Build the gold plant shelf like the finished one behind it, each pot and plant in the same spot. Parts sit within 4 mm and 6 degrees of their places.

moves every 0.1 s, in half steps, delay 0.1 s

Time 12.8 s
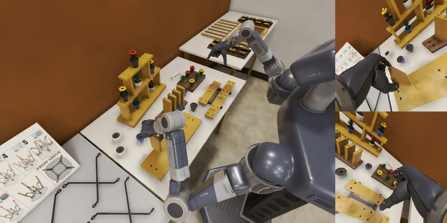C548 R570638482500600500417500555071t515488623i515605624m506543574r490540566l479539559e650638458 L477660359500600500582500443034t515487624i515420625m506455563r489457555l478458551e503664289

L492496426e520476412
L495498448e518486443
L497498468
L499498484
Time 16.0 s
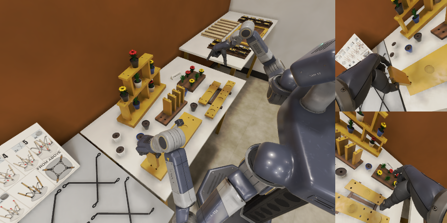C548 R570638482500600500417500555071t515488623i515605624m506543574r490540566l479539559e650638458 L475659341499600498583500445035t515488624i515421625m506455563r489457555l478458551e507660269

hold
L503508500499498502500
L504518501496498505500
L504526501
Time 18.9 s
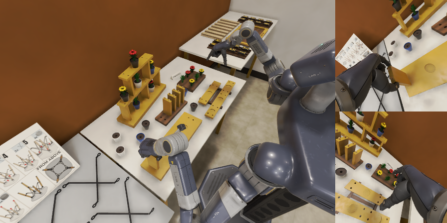C548 R570638482500600500417500555071t515488623i515605624m506543574r490540566l479539559e649638458 L475667341494600497583503445034t515487624i515420625m506455563r489457555l478458551e511666269

L501508498
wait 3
Lt501490499i501510499
Lt500501500i500501500
Lt500502500i500499500
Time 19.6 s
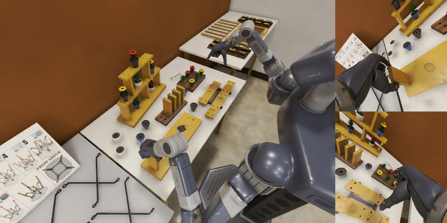C548 R570638482500600500417500555071t515488623i515605624m506543574r490540566l479539559e649638458 L475669341494600497583503444035t515488624i515420625m506455563r489457555l478458551e513667268

Lt500502500i500497500
Lt500503500i500496500
Lt500507500i500492500m500501503r500501502l500501501
Lt500510500i500489500m500500506r501504504l501503503
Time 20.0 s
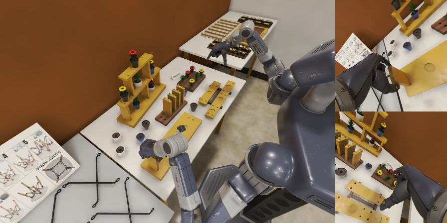C548 R570638482500600500417500555071t515488623i515605624m506543574r490540566l479539559e649638458 L475669341494600497583503445041t515491624i515416625m506455563r489457556l478458551e513667268

Lm500501507r500501505l500501504
Lm500500506r500501503l501501503
Lm500500505r500500506l501500506
L501498498
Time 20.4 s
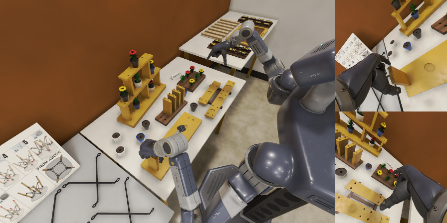C548 R570638482500600500417500555071t515488623i515605624m506543574r490540566l479539559e649638458 L475669341494600497583503445054t515500624i515406625m506456571r490459561l478460555e513667268

Lm500500502r500501504
L501490498r500500502l500500501
L501478498
L503460500
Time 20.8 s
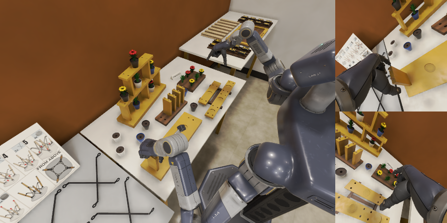C548 R570638482500600500417500555071t515488623i515605624m506543574r490540566l479539559e649638458 L475667341494600497583503445054t515501624i515406625m506456574r490460566l479461559e512667268

L502442501e464450505
L506442522e454428505
L512458557501500498500e448432531
L517480583501502498500e453456562
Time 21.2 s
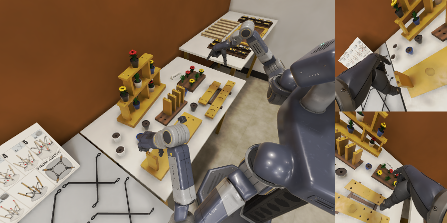C548 R570638482500600500417500555071t515488623i515605624m506543574r490540566l479539559e649638458 L476656345494600497583503445054t515501624i515406625m506456574r490460566l479461559e505656270

L520498596501502498500e460474578
L520506599501502498500e468482581
L520508599501502498500e474482583
L520508599501502498500e481484584
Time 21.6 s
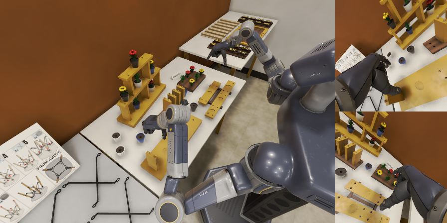C548 R570638482500600500417500555071t515488623i515605624m506543574r490540566l479539559e650638458 L480656366496600497582502443054t515501624i515406625m506456574r490460566l479461559e496649285

L520508599503502500500e488486584
L520508599503502500500e492484582
L520508599502502497500
L520508596
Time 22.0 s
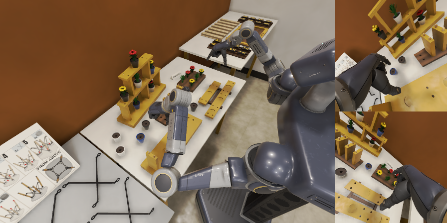C548 R570638482500600500417500555071t515488623i515605624m506543574r490540566l479539559e650638458 L483658386497600498582502442054t515501624i515406625m506456574r490460566l479461559e492645304

L520506596503502500500
L519506593503504500500
L517508589e518482575
L517506583501502498500e520480569
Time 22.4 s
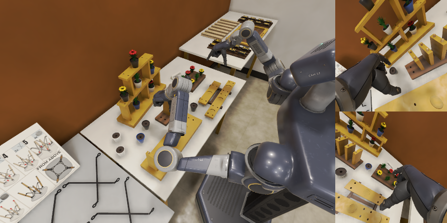C548 R570638482500600500417500555071t515488623i515605624m506543574r490540566l479539559e650638458 L488660410499600499580500441054t515501624i515406625m506456574r490460566l479461559e495642323

L515504579e528490569
L515504569503502500500
L511504554
L506502538503500500500
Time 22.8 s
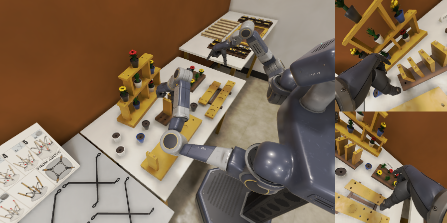C548 R570638482500600500417500555071t515488623i515605624m506543574r490540566l479539559e650638458 L491661426500600499580499440054t515501624i515406625m506456574r490460566l479461559e500639337

L505500524
L504500511
hold
hold
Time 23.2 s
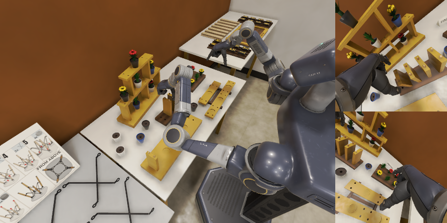C548 R570638482500600500417500555071t515488623i515605624m506543574r490540566l479539559e650638458 L492662432500600500580500440054t515501624i515406625m506456574r490460566l479461559e503637343

hold
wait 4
L501516496t500494500i500505500
L501532496
L501540496t500494500i500505500
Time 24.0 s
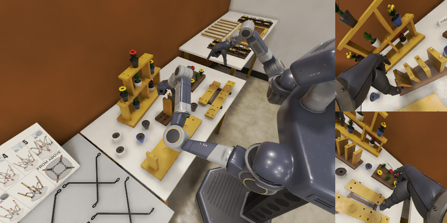C548 R570638482500600500417500555071t515488623i515605624m506543574r490540566l479539559e650638458 L492663432500600500580500440053t515500624i515407625m506456574r490460566l479461559e503638342

L500536497t500495500i500505500
L500528497t500495500i500505500
L501518496t500495500i500505500
L501508496t500495500i500505500
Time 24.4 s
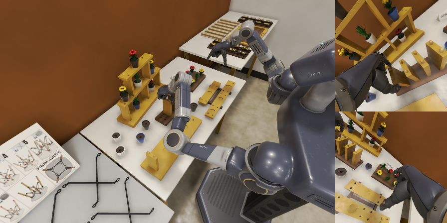C548 R570638482500600500417500555071t515488623i515605624m506543574r490540566l479539559e650638458 L492670432500600500580500440043t515493624i515413625m506456574r490460566l479461559e503643341

Lt500496500i500505500
Lt500496500i500505500
Lt500498500i500503500
Lt500491499i500510499m500500498r500500498l500500499
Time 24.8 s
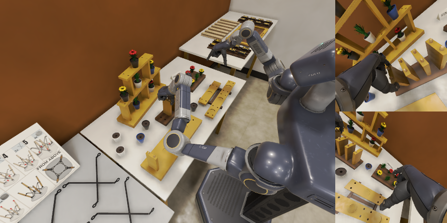C548 R570638482500600500417500555071t515488623i515605624m506543574r490540566l479539559e650638458 L492672432500600500580500440036t515489624i515419625m506456574r490460566l479461559e503644340

Lt501483498i501516498m500500497r500500497l501500497
Lt501481498i502518498m500500497
Lt501480497i502520497m500500497r500500497l501499497
Lm500500497r500500497
Lt501480497m500500497l500500498
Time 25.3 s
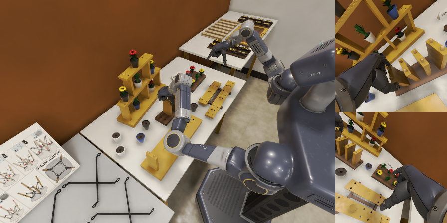C548 R570638482500600500417500555071t515488623i515605624m506543574r490540566l479539559e650638458 L492672432500600500580500440034t515487624i515420625m506456570r490460563l479460556e503644340

Lm500500497r500500497l500500498
hold
L501496498m500500497r500499497l500499498
L501484498
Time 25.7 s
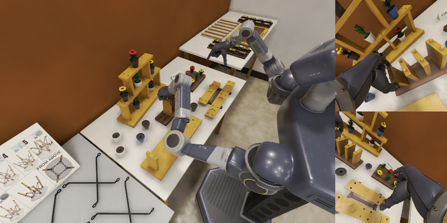C548 R570638482500600500417500555071t515488623i515605624m506543574r490540566l479539559e650638458 L492672432500600500580500440034t515487624i515420625m506456567r490460559l479460554e503644340

L501470496m500500497l500499498
L503456487m500499498r499499498e493476500
L507450475e489478491
L512462459e486492479
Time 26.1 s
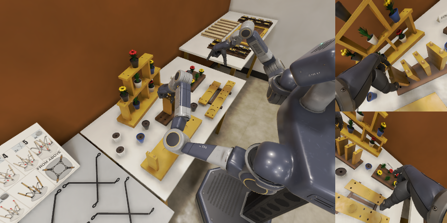C548 R570638482500600500417500555071t515488623i515605624m506543574r490540566l479539559e650638458 L493667431500600500580500440034t515487624i515420625m506456563r490459557l478459552e503641341

L516482447r500498499e483506467
L518494441500498500500
L519498439
L519496436500498500500
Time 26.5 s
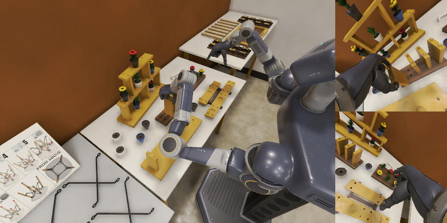C548 R570638482500600500417500555071t515488623i515605624m506543574r490540566l479539559e650638458 L496662421499600500580501440034t515487624i515420625m506455563r490457556l478459551e499641334

L518496433
L520494432500498497500
L522496429e490510460
L520496427498498499500
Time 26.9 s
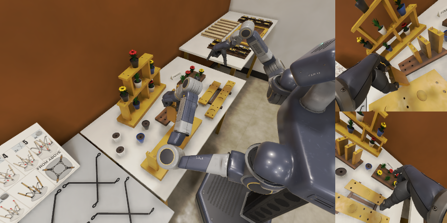C548 R570638482500600500417500555071t515488623i515605624m506543574r490540566l479539559e650638458 L499661409499600501581501441034t515487624i515420625m506455563r490457556l478459551e497646325

L520496427e488500453
L519496436500498500500e485486453
L516496447e486478456
L512496461e490476470
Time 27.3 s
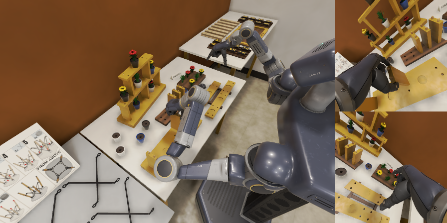C548 R570638482500600500417500555071t515488623i515605624m506543574r490540566l479539559e650638458 L504660392500600501582501443034t515487624i515420625m506455563r490457556l478459551e494646314

L507496475e493482480
L504498488e497492490
hold
L501500498
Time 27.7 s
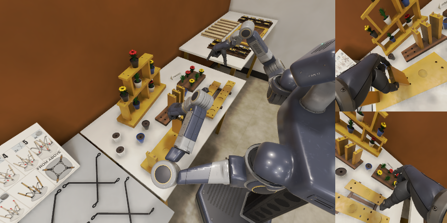C548 R570638482500600500417500555071t515488623i515605624m506543574r490540566l479539559e650638458 L506660386500600500582500443034t515487624i515420625m506455563r490457556l478459551e492643309

hold
L500500497500498500500
L501508496e500496497
L502520497497498500500e496494492
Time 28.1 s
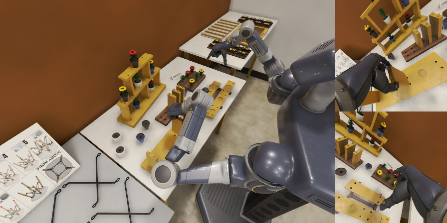C548 R570638482500600500417500555071t515488623i515605624m506543574r490540566l479539559e650638458 L506660386500600500582500443034t515487624i515420625m506455563r490457556l478459551e492643309

L502528497e495494486
L501532496e500500487
L501528496e501510488
L502522497e502512491
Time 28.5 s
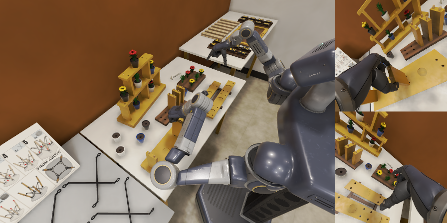C548 R570638482500600500417500555071t515488623i515605624m506543574r490540566l479539559e650638458 L506666386500600499583500444034t515487624i515420625m506455563r490457556l478459551e492642307

L501518498
L500520497
hold
hold
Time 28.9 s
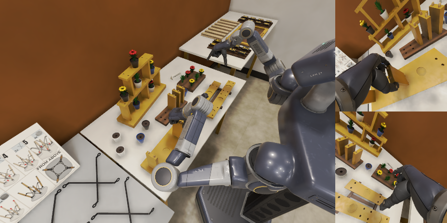C548 R570638482500600500417500555071t515488623i515605624m506543574r490540566l479539559e650638458 L506669386499600499583500444035t515488624i515421625m506455563r490457556l478459551e492643306

hold
hold
L500500497
L500492497
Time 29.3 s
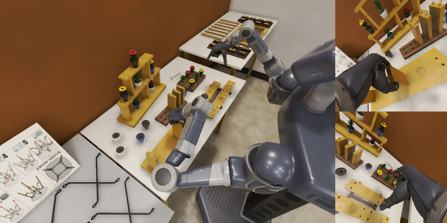C548 R570638482500600500417500555071t515488623i515605624m506543574r490540566l479539559e649638458 L506669386499600499583500444035t515488624i515420625m506455563r490457556l478459551e492644306

L500476497
L501462496e492466504
L502464497e490454500
L501474498e493462500
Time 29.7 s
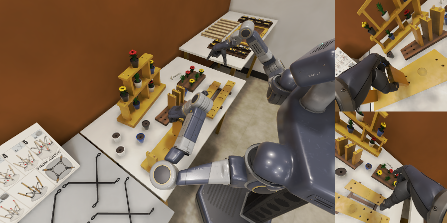C548 R570638482500600500417500555071t515488623i515605624m506543574r490540566l479539559e650638458 L506664386500600499583500444035t515488624i515420625m506455563r490457556l478459551e491640307

L501486498
hold
L500498497
hold
L501502498
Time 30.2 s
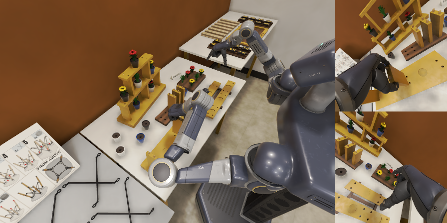C548 R570638482500600500417500555071t515488623i515605624m506543574r490540566l479539559e650638458 L506662386500600499583500444035t515488624i515420625m506455563r490457556l478459551e490635307

L503514500503498500500
L504526501506496499500
L504532498
L502530497
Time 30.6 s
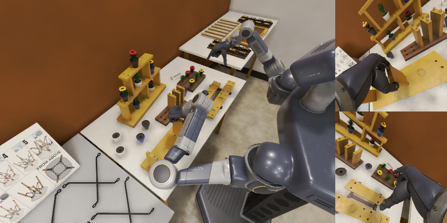C548 R570638482500600500417500555071t515488623i515605624m506543574r490540566l479539559e650638458 L507666386500600501584500445035t515488624i515420625m506455563r490457556l478459551e491637306

L500522497
L500514497
L502510497
hold
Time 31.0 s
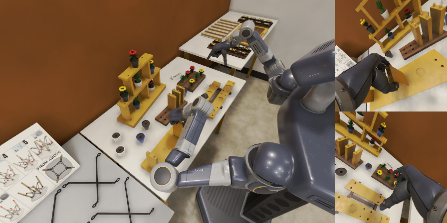C548 R570638482500600500417500555071t515488623i515605624m506543574r490540566l479539559e650638458 L507669386500600502584501445035t515488624i515420625m506455563r490457556l478459551e491641305

hold
L500502497
L500492497
L500478497e498482506
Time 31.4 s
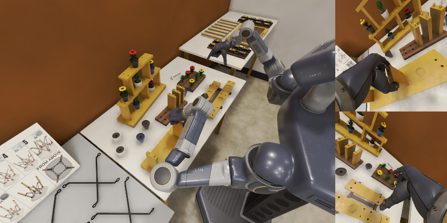C548 R570638482500600500417500555071t515488623i515605624m506543574r490540566l479539559e649638458 L507669386500600501584501445035t515488624i515420625m506455563r490457556l478459551e491641305

L500462497e495474506
L502464497
L502474497
L500486497
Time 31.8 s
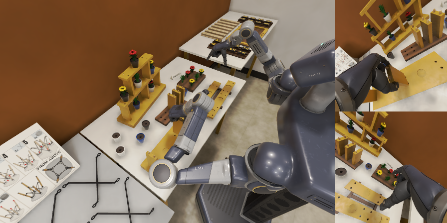C548 R570638482500600500417500555071t515488623i515605624m506543574r490540566l479539559e650638458 L507663386500600501584501445035t515488624i515420625m506455563r490457556l478459551e491637306

hold
L501498498
hold
L501500498
L502514497500500503500
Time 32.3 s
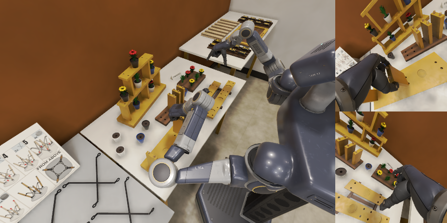C548 R570638482500600500417500555071t515488623i515605624m506543574r490540566l479539559e650638458 L507662386500600501584500445035t515488624i515420625m506455563r490457556l478459551e491636307

L502528497502502504500
L502532497
L501530496
L501522496
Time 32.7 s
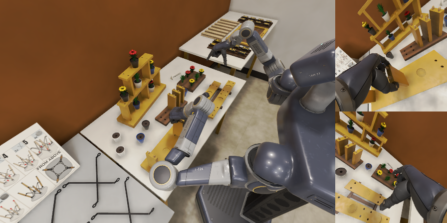C548 R570638482500600500417500555071t515488623i515605624m506543574r490540566l479539559e650638458 L507668386498600502583502445035t515488624i515420625m506455563r490457556l478459551e491639306

L502514497
hold
L501508498
hold
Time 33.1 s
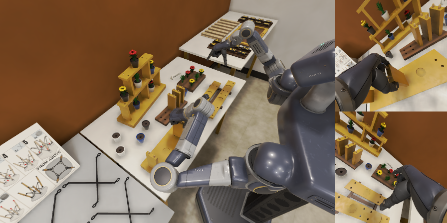C548 R570638482500600500417500555071t515488623i515605624m506543574r490540566l479539559e650638458 L507669386498600502583503445034t515487624i515420625m506455563r490457556l478459551e491641305

hold
L502502497
L502492497e499486504
L502476497
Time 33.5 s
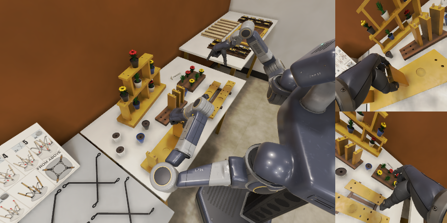C548 R570638482500600500417500555071t515488623i515605624m506543574r490540566l479539559e649638458 L507669386499600502583502445034t515487624i515420625m506455563r490457556l478459551e491641305

L500462497
L502464497
L501474498
L500486497
